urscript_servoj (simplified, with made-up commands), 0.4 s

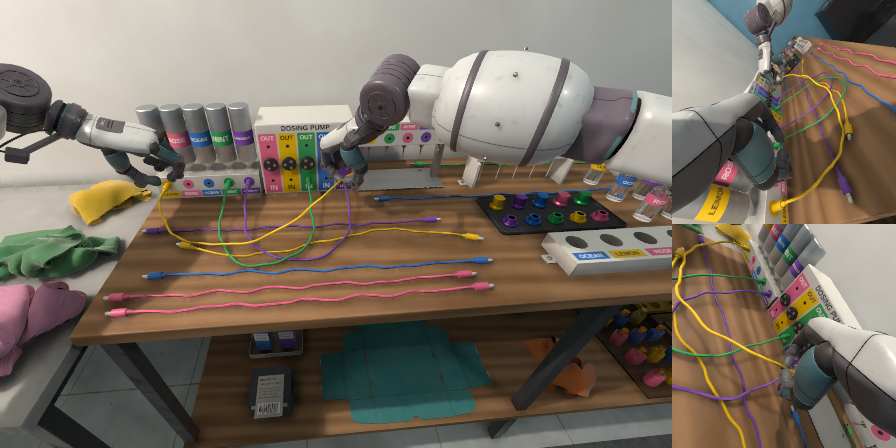R joints 127 39 -89 94 71 -59 18, 867 -78 887, 9 -14 -99, 77 64 -2, 0, tips 25 48 133, 29 67 135, 9 55 79. L joints 120 56 -80 76 129 -63 -79, 871 311 909, 27 -20 -94, -7 97 -23, 5, tips 24 -41 134, 26 -76 136, 8 -55 93. Torso joints 286. Base. Head -5 38. Camera 262 -7 1248, 78 -6 -62, -8 -100 0
right: servoj([2.2168, 0.6742, -1.5596, 1.6491, 1.2415, -1.0373, 0.3157])
right: rq_move(255)
right: set_thumb([0.025, 0.048, 0.133])
right: set_index([0.029, 0.067, 0.135])
right: set_middle([0.009, 0.055, 0.079])
left: servoj([2.0898, 0.9702, -1.3922, 1.3224, 2.2498, -1.1039, -1.3720])
left: rq_move(245)
left: set_thumb([0.024, -0.041, 0.134])
left: set_index([0.026, -0.076, 0.136])
left: set_middle([0.008, -0.055, 0.093])
set_torso([0.286])
set_base([0.000, 0.000, 0.0000])
set_head([-0.0805, 0.6661])

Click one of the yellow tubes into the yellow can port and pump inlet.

right: servoj([2.2161, 0.6124, -1.5205, 1.5970, 1.4289, -1.0006, -0.0264])
right: set_thumb([0.027, 0.066, 0.123])
right: set_index([0.031, 0.051, 0.125])
right: set_middle([0.009, 0.055, 0.078])
left: servoj([2.0824, 0.9583, -1.3917, 1.3022, 2.2519, -1.1062, -1.3846])
set_torso([0.287])
set_base([0.000, 0.000, -0.0002])
set_head([-0.0791, 0.6661])
